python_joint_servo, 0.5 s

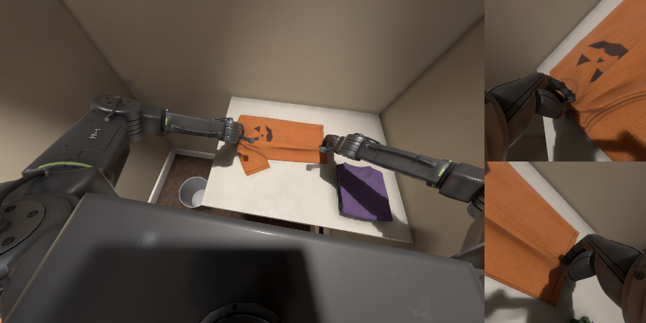R joints 66 56 -103 95 29 -40 75, 537 -277 29, 0 0 -100, 100 0 0, 0, tips 12 37 102, 14 51 105, 3 49 104, -11 45 102, -24 46 92. L joints 69 32 -107 95 25 -59 92, 533 98 28, 0 0 -100, -100 0 0, 0, tips 13 -41 101, 24 -45 104, 4 -49 105, -11 -43 102, -23 -45 91. Torso joints 809. Base. Camera 117 10 639, 44 8 -89, 17 -99 0
right.servo_j([1.155, 0.969, -1.801, 1.657, 0.502, -0.699, 1.307])
right.gripper.move(0.000)
right.move_thumb(0.012, 0.037, 0.102)
right.move_index(0.014, 0.051, 0.105)
right.move_middle(0.003, 0.049, 0.104)
right.move_ring(-0.011, 0.045, 0.102)
right.move_little(-0.024, 0.046, 0.092)
left.servo_j([1.196, 0.551, -1.867, 1.652, 0.445, -1.026, 1.603])
left.gripper.move(0.000)
left.move_thumb(0.013, -0.041, 0.101)
left.move_index(0.024, -0.045, 0.104)
left.move_middle(0.004, -0.049, 0.105)
left.move_ring(-0.011, -0.043, 0.102)
left.move_little(-0.023, -0.045, 0.091)
torso.move(0.809)
base.move(0.000, 0.000, 0.000)

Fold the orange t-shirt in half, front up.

right.servo_j([1.245, 0.974, -1.793, 1.661, 0.642, -0.730, 1.197])
right.move_thumb(0.018, 0.067, 0.083)
right.move_index(0.016, 0.030, 0.096)
right.move_middle(0.004, 0.039, 0.100)
right.move_ring(-0.011, 0.044, 0.102)
right.move_little(-0.023, 0.047, 0.092)
left.servo_j([1.269, 0.563, -1.831, 1.656, 0.550, -1.038, 1.518])
left.move_thumb(0.018, -0.067, 0.083)
left.move_index(0.017, -0.032, 0.097)
left.move_middle(0.004, -0.038, 0.100)
